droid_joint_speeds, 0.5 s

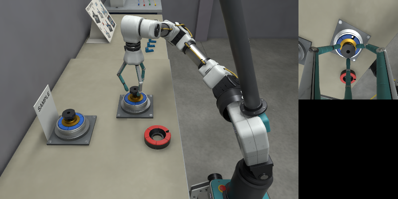R joints 146 53 -82 116 123 -110 -107, 565 -215 103, 0 0 -100, -100 6 0, 59, tips 0 -36 200, 31 18 199, -31 18 200. Torso joints 80. Base. Camera 484 613 693, 2 -79 -62, -100 -2 0

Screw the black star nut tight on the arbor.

[-0.05, -0.01, 0.07, -0.01, 0.00, -0.03, -1.43, 0.66, 0.000, 0.000, 0.000, 0.000, 0.000, 0.000, 0.000, 0.000, 0.000, 0.000, 0.000, 0.000, 0.000]
